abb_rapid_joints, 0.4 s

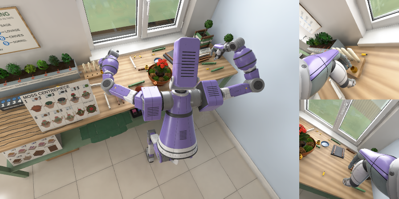R joints 41 100 24 112 102 -83 18, 423 -371 1156, 1 0 -100, 99 14 1, 22, tips 15 21 124, 15 73 125, 6 43 74, -10 40 66. L joints 98 55 -60 73 39 -89 76, 608 482 905, 0 -1 -100, -42 -91 1, 40, tips 15 -19 125, 24 -74 125, 6 -74 125, -10 -40 66. Torso joints 374. Base. Camera -399 343 1947, 51 -16 -84, -16 -98 9
T_ROB_R: MoveAbsJ [41.3,99.7,24.4,111.7,101.7,-82.7,18.3], vmax, fine, tool0;
T_ROB_R: g_MoveTo 22.3;
T_ROB_R: Set_thumb [15.0,20.8,124.3];
T_ROB_R: Set_index [14.9,72.7,125.2];
T_ROB_R: Set_middle [6.1,43.4,73.9];
T_ROB_R: Set_ring [-9.7,40.0,65.6];
T_ROB_L: MoveAbsJ [97.9,55.2,-59.5,73.1,38.6,-88.9,76.4], vmax, fine, tool0;
T_ROB_L: g_MoveTo 40.3;
T_ROB_L: Set_thumb [15.2,-18.9,124.7];
T_ROB_L: Set_index [23.7,-74.2,125.4];
T_ROB_L: Set_middle [6.3,-74.2,125.2];
T_ROB_L: Set_ring [-9.8,-40.2,66.0];
Set_torso [374.0];
Set_base [0.0,0.0,0.0];

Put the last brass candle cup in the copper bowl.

T_ROB_R: MoveAbsJ [41.4,99.8,24.5,111.5,101.9,-82.7,18.2], vmax, fine, tool0;
T_ROB_R: g_MoveTo 21.8;
T_ROB_R: Set_thumb [15.5,21.2,124.3];
T_ROB_R: Set_index [14.6,72.4,125.1];
T_ROB_R: Set_middle [6.0,43.5,74.1];
T_ROB_R: Set_ring [-9.7,40.4,64.9];
T_ROB_L: MoveAbsJ [101.0,52.1,-62.1,60.1,37.1,-87.0,78.7], vmax, fine, tool0;
T_ROB_L: g_MoveTo 40.6;
T_ROB_L: Set_thumb [15.3,-19.0,124.7];
T_ROB_L: Set_middle [6.3,-74.1,125.1];
T_ROB_L: Set_ring [-9.8,-40.2,66.1];
Set_torso [373.1];
Set_base [0.2,0.0,0.0];
